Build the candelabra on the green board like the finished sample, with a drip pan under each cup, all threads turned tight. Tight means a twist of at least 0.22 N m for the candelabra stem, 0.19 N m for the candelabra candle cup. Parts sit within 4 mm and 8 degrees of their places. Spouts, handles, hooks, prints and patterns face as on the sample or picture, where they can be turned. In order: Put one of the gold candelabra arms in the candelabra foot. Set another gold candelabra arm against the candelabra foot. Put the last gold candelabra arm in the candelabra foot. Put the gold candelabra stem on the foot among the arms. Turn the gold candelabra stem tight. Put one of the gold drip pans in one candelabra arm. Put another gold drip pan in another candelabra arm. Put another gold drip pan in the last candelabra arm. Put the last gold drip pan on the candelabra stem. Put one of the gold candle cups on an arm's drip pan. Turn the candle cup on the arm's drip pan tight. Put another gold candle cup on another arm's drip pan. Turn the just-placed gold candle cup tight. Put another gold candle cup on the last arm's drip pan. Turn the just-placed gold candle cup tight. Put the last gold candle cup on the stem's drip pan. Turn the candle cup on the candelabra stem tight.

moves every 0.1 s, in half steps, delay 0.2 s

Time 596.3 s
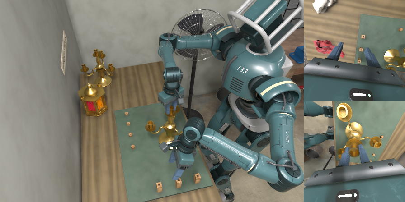C546 R516706436500600500408500461027e515662510 L513704358470595487487510599066e595670335

R500504497499610499500
R500504497499612499500
R500504497499612499500
R500504497499612499500
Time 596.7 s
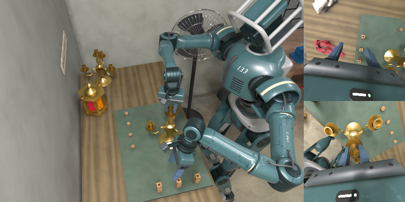C546 R516706436500600500409500542027e515660510 L513704358470595487487510599066e595670335

R499504499499610499500
R499504499499612499500
R499504499499612499500
R499504499499612499500e501486501
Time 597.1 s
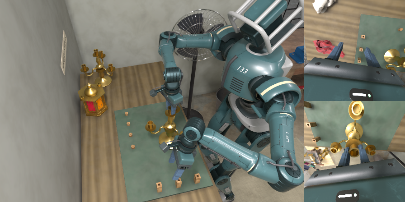C546 R516706436501600501469500595027e515659510 L513704358470595487487510599066e595670335

R499504499500612500500
R499504499500612500500
R497504500500612500500
R497504500500610500500
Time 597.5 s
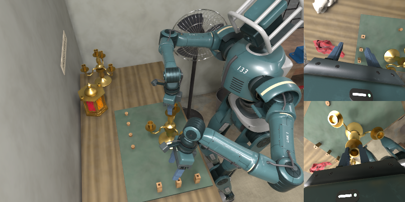C546 R516706436501600500550499587027e516656510 L513704358470595487487510599066e595670335

R497504500500574500500
R499504501500530500500
hold
hold
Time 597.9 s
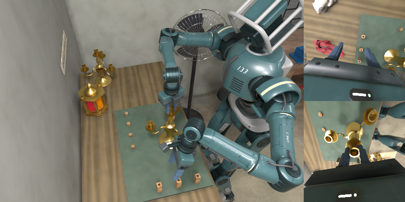C546 R516706435501600500587499548027e516655510 L513704358470595487487510599066e595670335

R500500500500500500500
hold
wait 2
R500500500500500500512
hold
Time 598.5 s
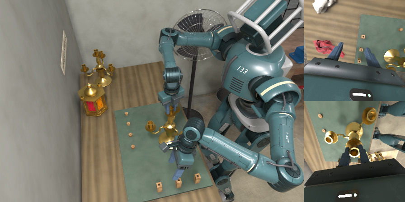C546 R516706435501600500588499548027e516655510 L513704358470595487487510599066e595670335

hold
hold
R500500500500498500500
R500502500500470500500
R499502501500426500500
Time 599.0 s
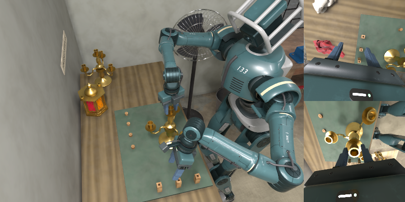C546 R516706435501600500588499548039e516655510 L513704358470595487487510599066e595670335

R499502501500398500500
R500500500499390501500
R501500499499388499500
R500500500500388500500
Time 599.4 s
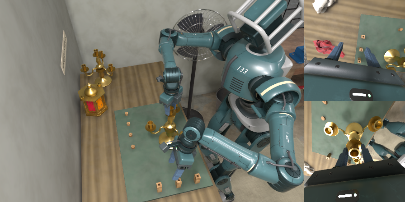C546 R516707436501600500549499587039e516657510 L513704358470595487487510599066e595670335

R499500499500388500500
R500500500500388500500
R500500500500388500500
R500500500500388500500
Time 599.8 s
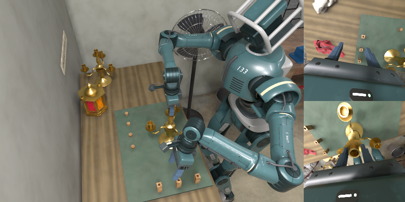C546 R516707436501600500479500598039e516658510 L513704358470595487487510599066e595670335

R500500500499388499500
R500500500499388499500
R500500500499388501500
R500500500499388501500
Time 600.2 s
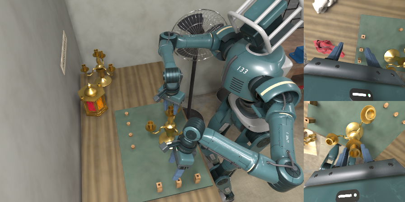C546 R516707436501600500409501540039e515660510 L513704358470595487487510599066e595670335

R500500500500390500500
R500500500500390500500
R501500499500388500500
R500500500500388500500
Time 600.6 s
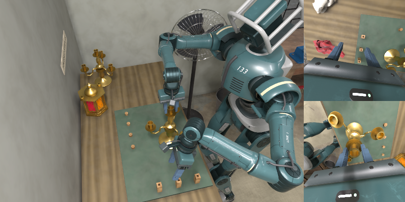C546 R516707436501600500405501470039e515661510 L513704358470595487487510599066e595670335

R500500500500388500500
R500500500500388500500
R500500500500388500500
R500500500500390500500
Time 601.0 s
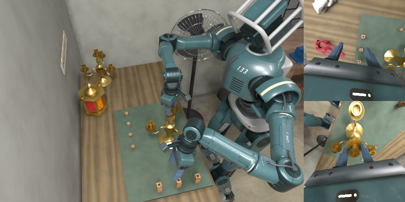C546 R516706436501600500458500409039e515663510 L513704358470595487487510599066e595670335

R500500500500388500500
R500500500500388500500
R500500500500388500500
R500500500500390500500
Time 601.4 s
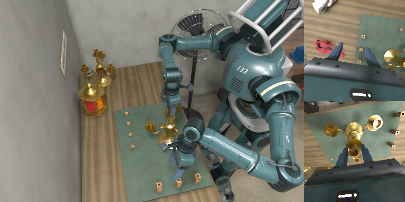C546 R516707436501600500548500413039e515664509 L513704358470595487487510599066e595670335

R500500500500418500500
R500500500500462500500
hold
R500500500500500500478
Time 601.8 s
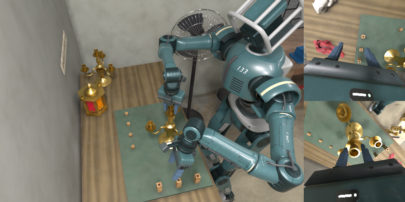C546 R516706436501600500592499462039e515664509 L513704358470595487487510599066e595670335

hold
hold
hold
hold
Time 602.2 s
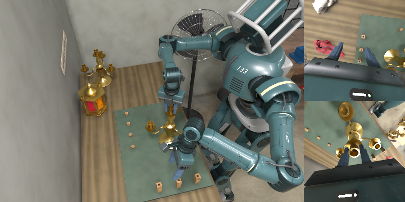C546 R516706436501600500593499463028e515664509 L513704358470595487487510599066e595670335

R500502500500528500500
R500502500500574500500
R500502500500602500500
R500504500500610500500
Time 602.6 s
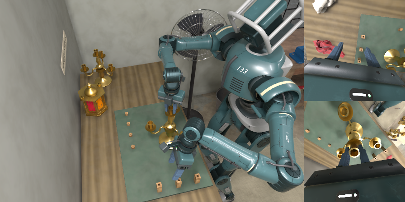C546 R516706436501600500590499456027e515664509 L513704358471595487487510599066e595670335

R500504500500612500500
R500504500500612500500
R501504499500612500500
R501504499500612500500
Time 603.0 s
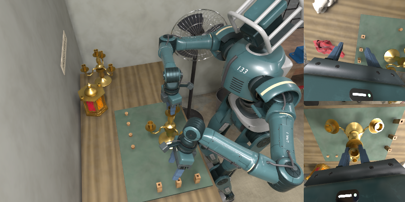C546 R516707436501600500521500402027e515663510 L513704358470595487487510599066e595670335

R501504499500610500500
R501504499500610500500
R501504499500612500500
R501504499500612500500
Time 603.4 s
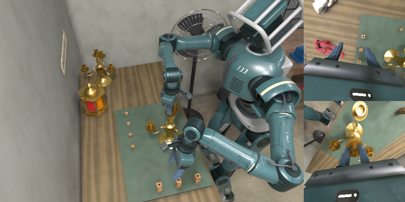C546 R516707436500600500451500413027e515663510 L513704358470595487487510599066e595670335

R501504499499612499500
R500504497499612499500
R500504497500610500500
R500504497499610499500
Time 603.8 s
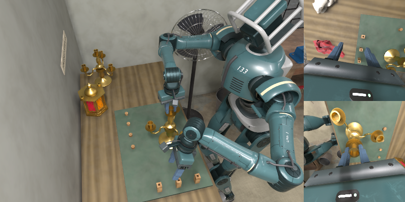C546 R516707436500600500401500488027e515662510 L513704358470595487487510599066e595670335

R500504497499612499500
R500504497500612500500
R499504499499612499500
R499504499499612499500e501486501
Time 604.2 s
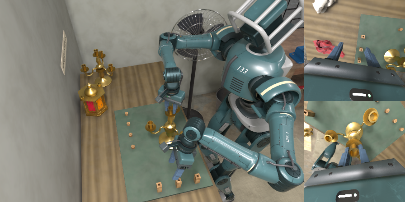C546 R516707436500600500424500565027e515661510 L513704358470595487487510599066e595670335

R499504499500612500500
R499504499500612500500
R499504499500612500500
R499504499500612500500
